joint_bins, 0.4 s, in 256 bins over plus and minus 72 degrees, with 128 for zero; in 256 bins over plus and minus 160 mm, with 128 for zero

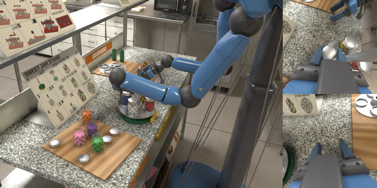R joints 0 -16 114 0 -48 0, 506 -215 915, 77 0 -64, 0 -100 0, 62. L joints -3 19 87 49 -103 -81, 528 26 979, -8 -73 -68, -99 13 -1, 48. Torso joints 745. Base. Camera 359 1175 1623, 7 -87 -50, -99 -11 4

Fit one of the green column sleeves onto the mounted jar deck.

128 128 128 128 128 128 135 128 128 128 128 128 128 165 128 128 128 128
